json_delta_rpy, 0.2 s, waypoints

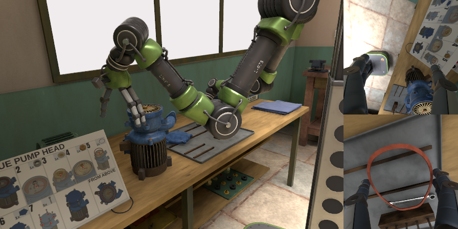R 555 -398 46, -1 -1 -100, -48 -88 1, 126, tips 0 -76 145, 12 74 146, -12 75 145. L 474 509 371, 0 0 -100, 100 -7 0, 126, tips 0 75 145, 12 -74 147, -12 -74 147. Base. Camera 9 1025 592, 47 -83 -31, -88 -48 -4

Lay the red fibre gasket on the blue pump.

{"right": {"position": {"x": -0.1, "y": 0.0, "z": 0.0}, "thumb": {"thumb_x": 0.0, "thumb_y": 1.1, "thumb_z": 0.2}, "index": {"index_x": 0.0, "index_y": -1.4, "index_z": 0.5}, "middle": {"middle_x": 0.0, "middle_y": -0.2, "middle_z": 0.2}}, "left": {"position": {"x": -0.1, "y": 0.2, "z": -0.1}, "rotation": {"roll": -0.1, "pitch": 0.0, "yaw": 0.0}}, "base": {"forward": 0.0, "left": -0.1, "turn_left": 0.0}}
